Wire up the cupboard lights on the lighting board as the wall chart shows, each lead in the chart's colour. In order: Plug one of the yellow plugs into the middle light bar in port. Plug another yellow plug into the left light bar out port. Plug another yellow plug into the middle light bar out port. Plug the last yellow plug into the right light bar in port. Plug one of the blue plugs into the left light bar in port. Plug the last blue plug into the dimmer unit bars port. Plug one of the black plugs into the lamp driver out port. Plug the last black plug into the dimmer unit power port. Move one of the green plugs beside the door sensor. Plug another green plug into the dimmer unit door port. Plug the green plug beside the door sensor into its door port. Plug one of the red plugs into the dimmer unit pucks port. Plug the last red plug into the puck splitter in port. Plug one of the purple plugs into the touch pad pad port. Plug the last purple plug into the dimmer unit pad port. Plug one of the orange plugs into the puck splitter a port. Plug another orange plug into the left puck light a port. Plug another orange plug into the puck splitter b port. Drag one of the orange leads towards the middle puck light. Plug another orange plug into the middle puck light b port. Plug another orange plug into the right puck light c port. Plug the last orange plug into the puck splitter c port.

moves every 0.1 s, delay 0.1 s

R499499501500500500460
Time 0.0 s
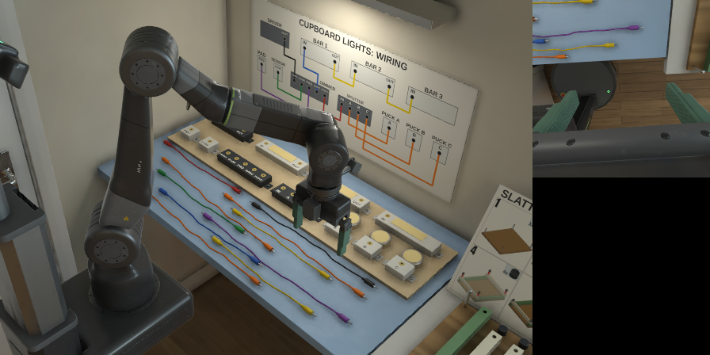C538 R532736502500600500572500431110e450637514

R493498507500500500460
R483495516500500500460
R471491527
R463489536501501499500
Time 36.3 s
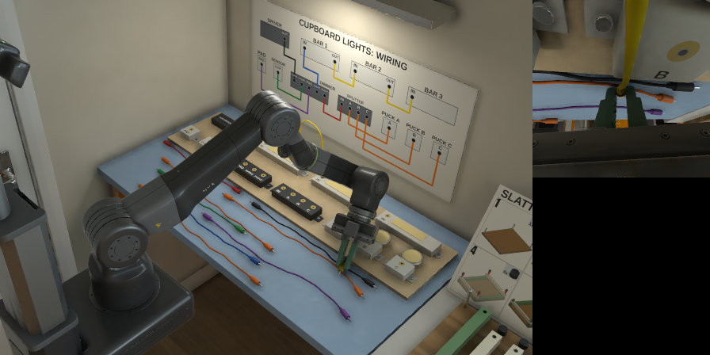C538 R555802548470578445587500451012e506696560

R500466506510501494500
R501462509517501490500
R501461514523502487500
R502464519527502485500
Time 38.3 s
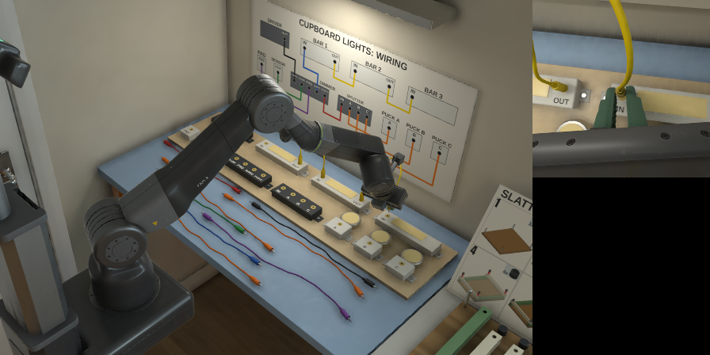C538 R591790593531582547583500445012e502680549

hold
hold
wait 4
R498500500498500501500
R498501500496500501500
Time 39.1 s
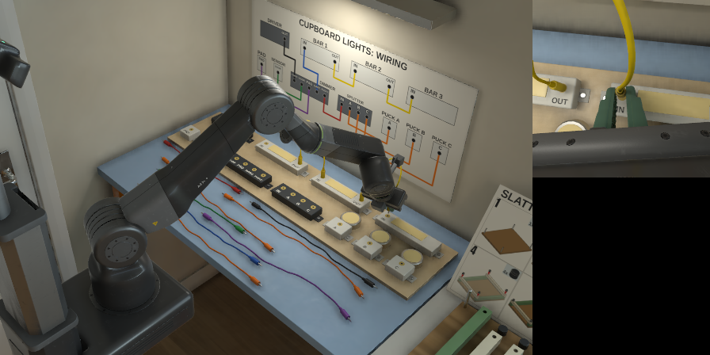C538 R591790593531583547583500445012e502681549

R499502500497500501500
R499503500
R499504500
R498504500
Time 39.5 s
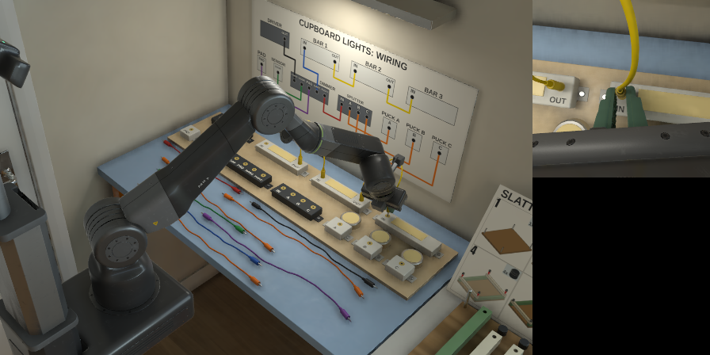C538 R591792593530585544583500445012e503683550

R498505500
R498507500
R499510500
R499510501
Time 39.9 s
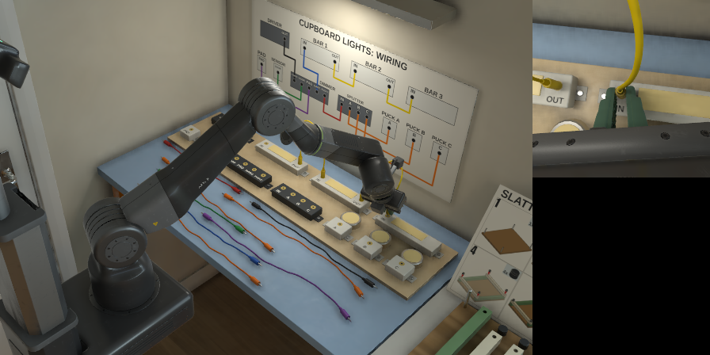C538 R590794593530585544583500444012e503683550

R499510501
R499511501
R499511501
hold
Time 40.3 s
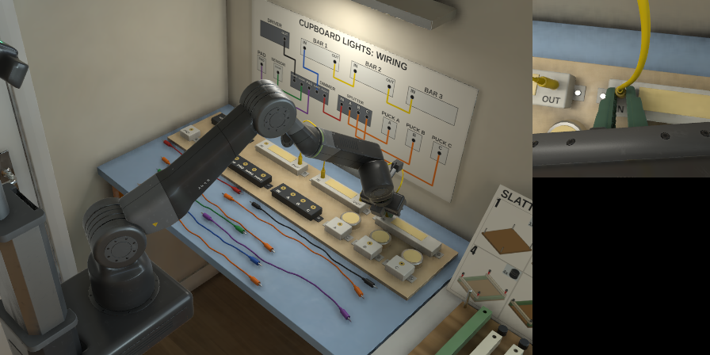C538 R590796593530584545583500445012e504685551

hold
R499503501
R499499501499500501512
R498498501
R498498501500500500500
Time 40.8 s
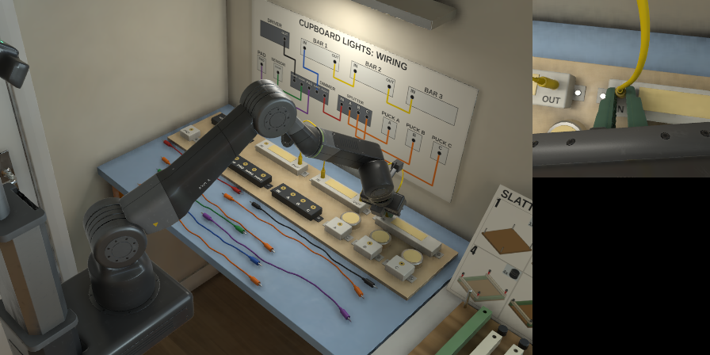C538 R591796593530585544583500444012e504685551

hold
R498496498
R494486492
R487475484
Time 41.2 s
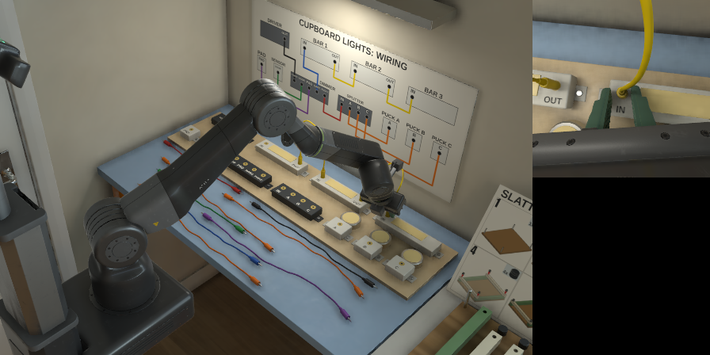C538 R590795593530585544583500444024e503684551

R474473473
R462479464
R456484459
R454488458499499501500
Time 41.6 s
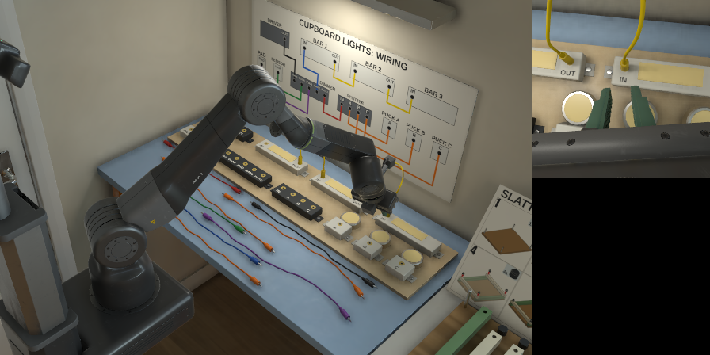C538 R580785582530584544583500444024e496671543

R451491458493493504500
R450493461487486508500
R452496468481481510500
R455499477477479510500
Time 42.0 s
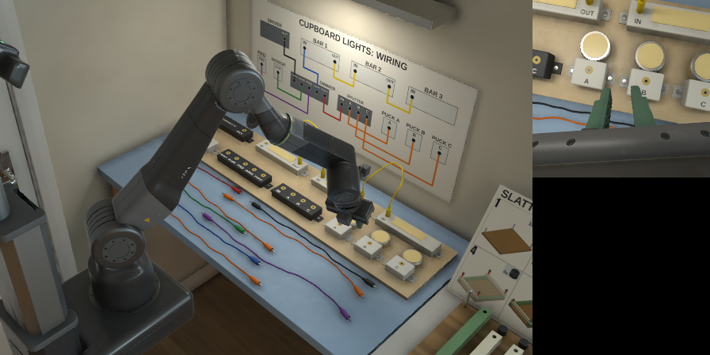C538 R560781564521590539588500453024e486658535

R457503488475478508500
R459506497474477506497
R461508501474477504500
R463508502474477502500
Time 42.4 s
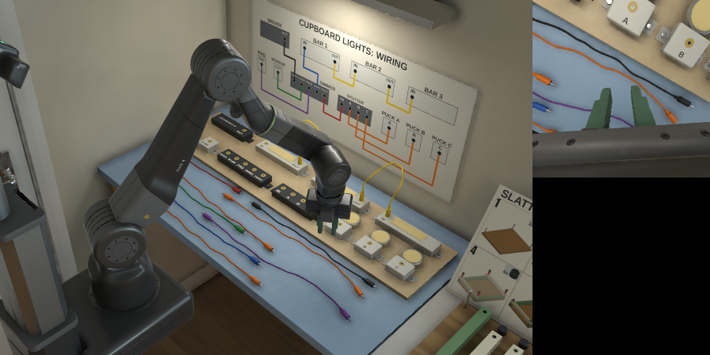C538 R542782558502600509599499484024e479655541

R463507502474478499500
R463506503474478497500
R463505503475478495500
R463506503475478493500
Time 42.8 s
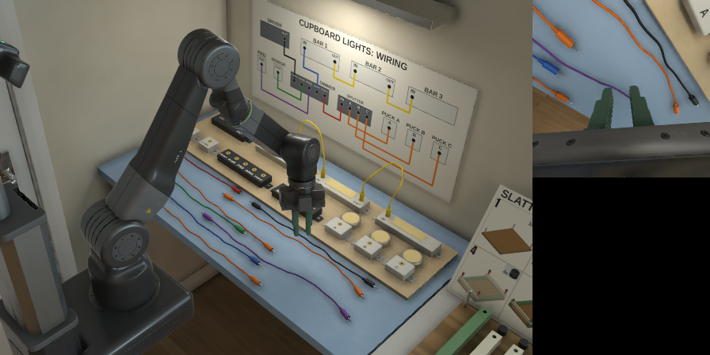C538 R526785559506596471598499518021e472656554

R461507503476477491500
R460508503478477489500
R457511503479478488500
R456513503481480487500
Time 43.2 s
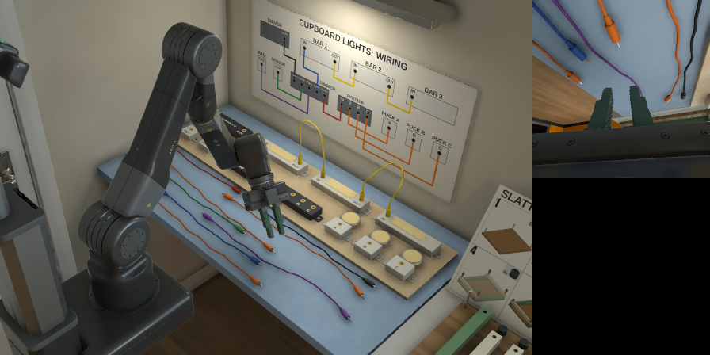C538 R509788560532578446586499550021e461660570

R462513503486484489500
R471512502491489492500
R484508500496495496500
hold
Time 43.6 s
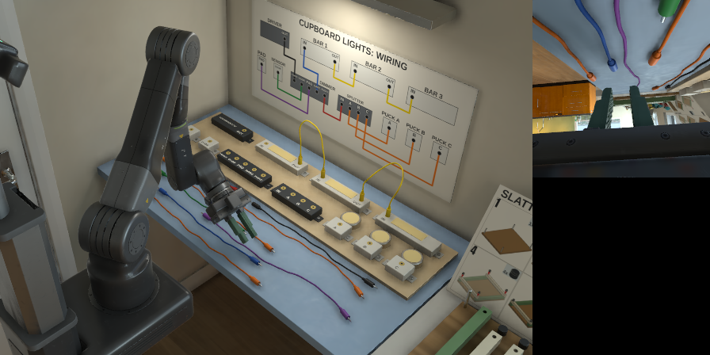C538 R492795562559556442571500571021e447672590

hold
hold
hold
hold
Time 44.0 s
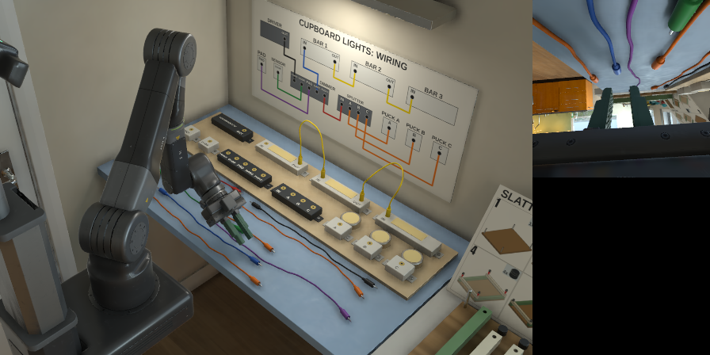C538 R492795562559556442571500571021e447672590

R500500498
hold
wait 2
R506505490500499500500
R511512483
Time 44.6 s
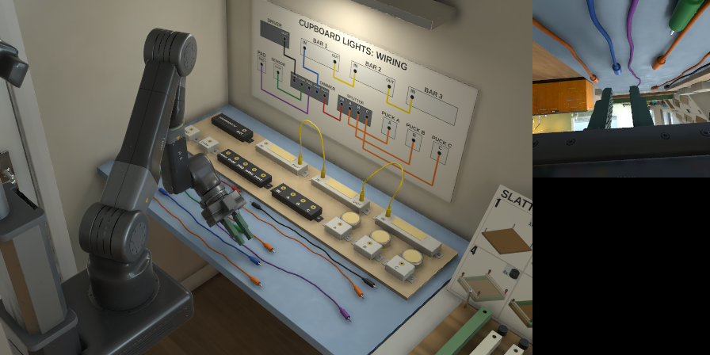C538 R492795562559556442571500571021e448672590

R512517482499499500500
R510519486500499500500
R507516490
R504512494
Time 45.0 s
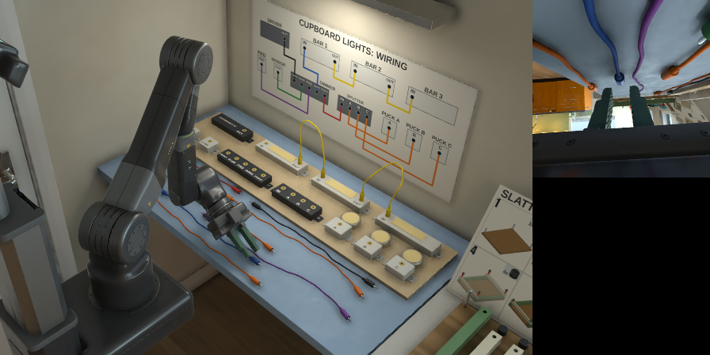C538 R497802555560556442570500572021e457679592

R502506497
hold
R500501499500500500479
R500501499
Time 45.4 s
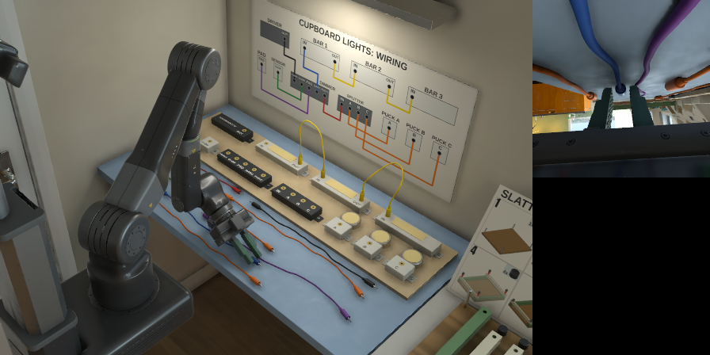C538 R498805554560556442569500572020e461682592

R500501499500500501500
R500501498
hold
hold
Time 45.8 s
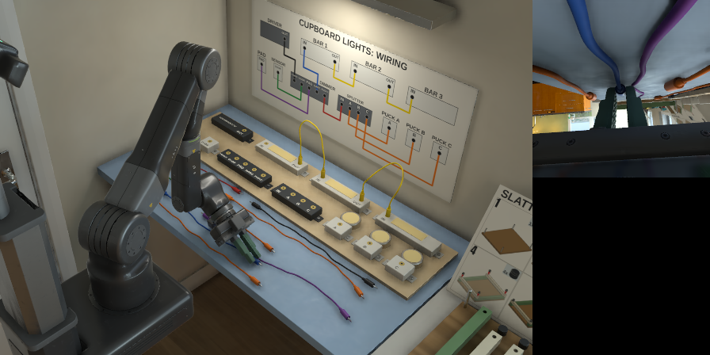C538 R498805554560556443569500572011e461682593

R497492506
R493483515
R490475525502504502500
R488472533505508504500
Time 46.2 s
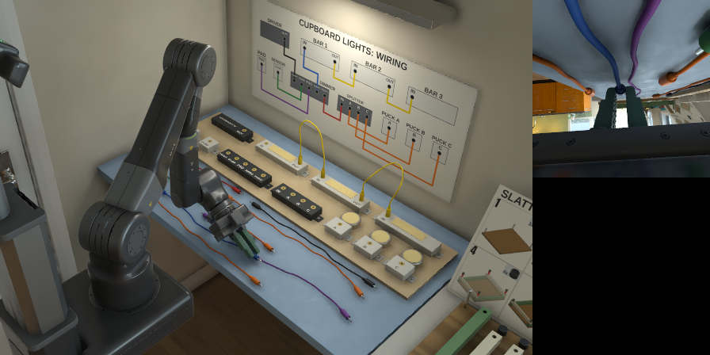C538 R497801557559556442569500572011e456678592

R486474544509514507500
R483478552513518510500
R482482556516522511500
R482485556519525511500
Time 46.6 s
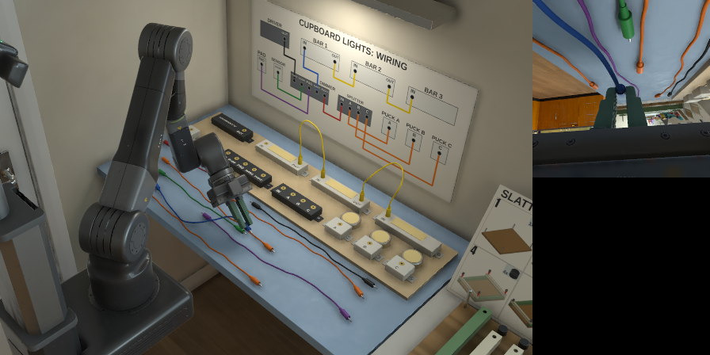C538 R491791576542569441582499558011e445665585

R483487553521526509500
R485489549522526507500
R486491546522526505500
R486491544523526503500
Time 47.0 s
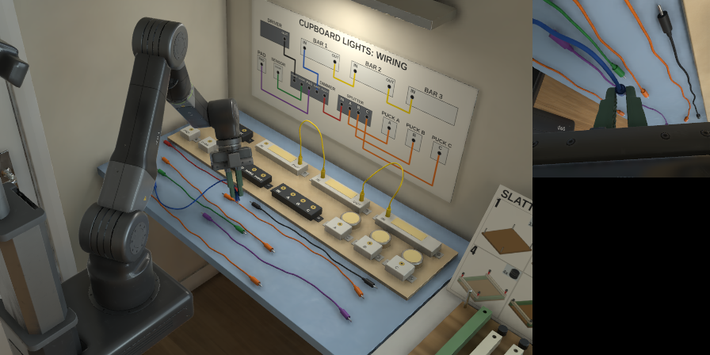C538 R483785599512589455597499524011e444660579

R485492542523526501500
R485492541523526499500
R484493541523526496500
R483492541522527494500
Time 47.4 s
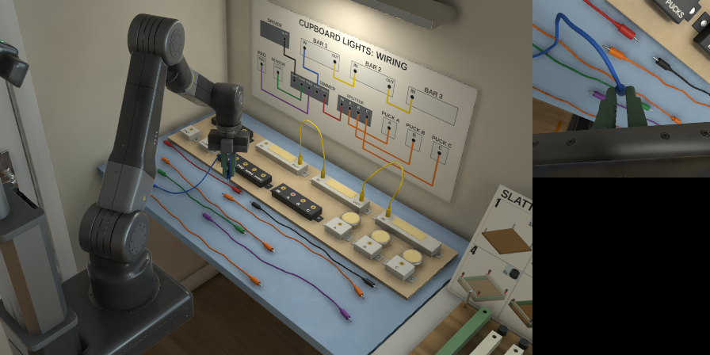C538 R476781621498599490598500481011e441655573

R482492542521527492500
R482493542520526490500
R485493543519524489500
R488492543517522488500
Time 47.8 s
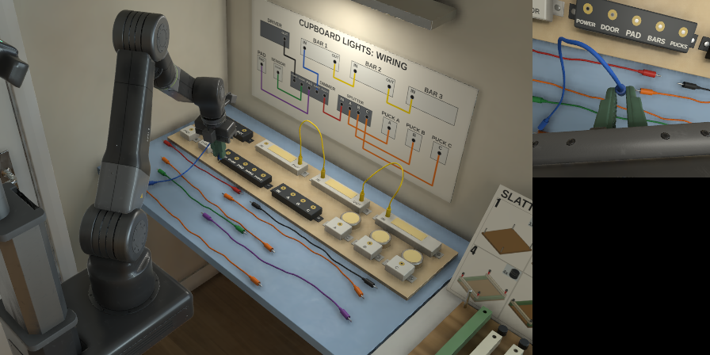C538 R469778638510598515586499449011e434653572

R504494544516522487500
R526498545515523485500
R544502543512519487500
R552504539508513491500
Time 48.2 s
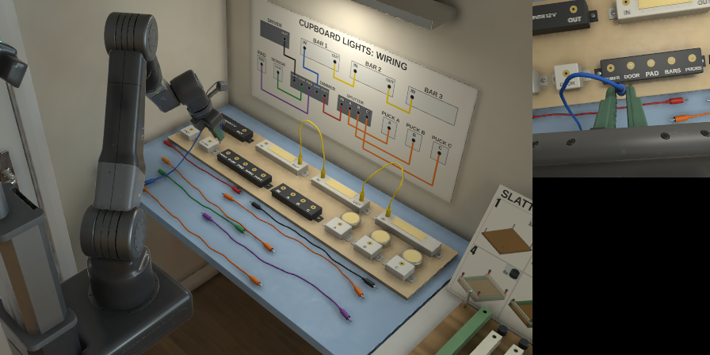C538 R471775657536589529564499423011e430658580

R555506535505507495500
R554509532
R546515526
R535522519
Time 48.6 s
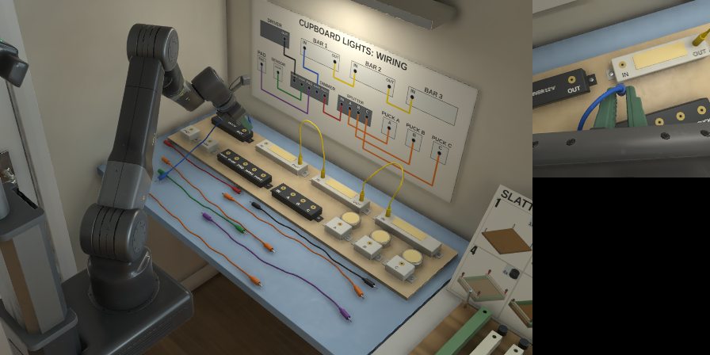C538 R493778674547583530554501416011e439671591

R522525510
R511525503
R504518500
hold
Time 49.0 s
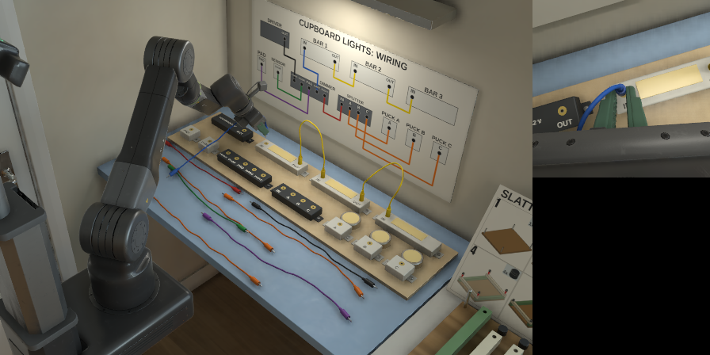C538 R504788680547583530554500416011e445681598

hold
hold
hold
hold
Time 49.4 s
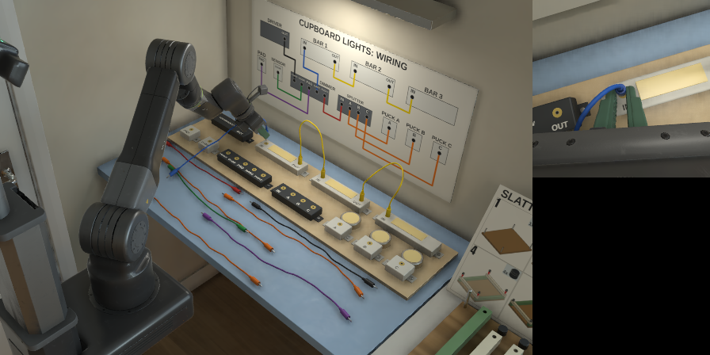C538 R504790680547583531554500416011e446683599

R500499498
hold
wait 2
R501501498499500501500
R501502498
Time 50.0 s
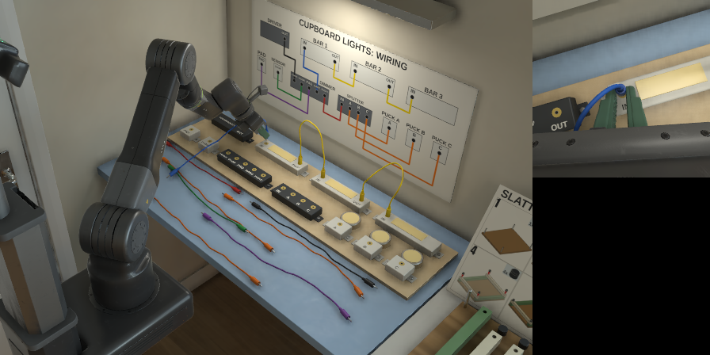C538 R504790680547583531554500416011e446683599

R500503499499500501500
R500504499
R500504499
R500504498
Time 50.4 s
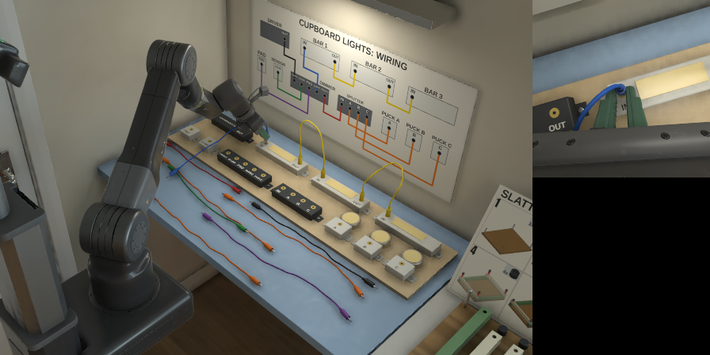C538 R504792680546584529554500416011e446684600

R500504498
R500506498
R500508498
R500510498
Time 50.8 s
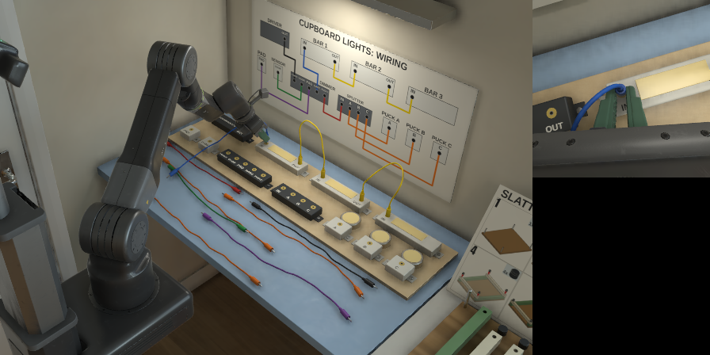C538 R504793680546584530554500416011e447685600

R500510498
R500511498
R500511498
hold
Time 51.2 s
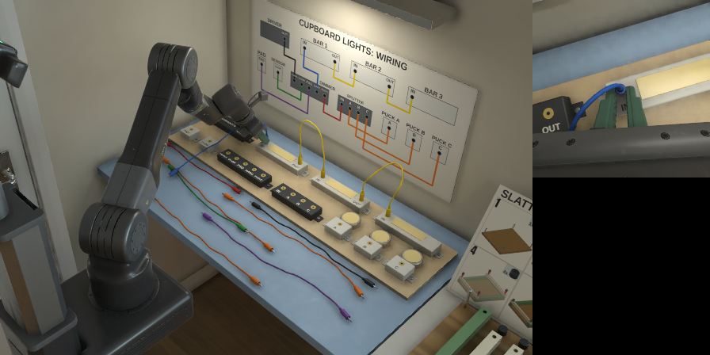C538 R504796680547583530554500416011e447687601

hold
hold
hold
R500503498
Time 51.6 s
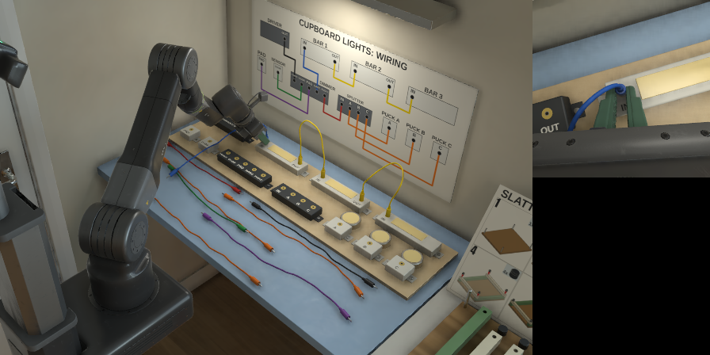C538 R504796680547583530554500416011e447687601

R500500498499500501513
R500499498
hold
hold
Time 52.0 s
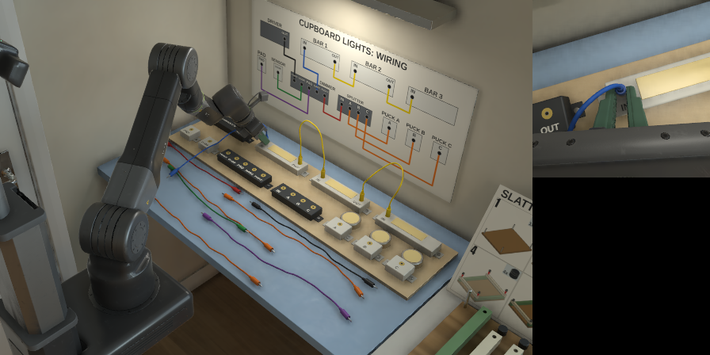C538 R504796680546584529554500416022e447686601

R499496498
R492486494
R482475487
R467473478
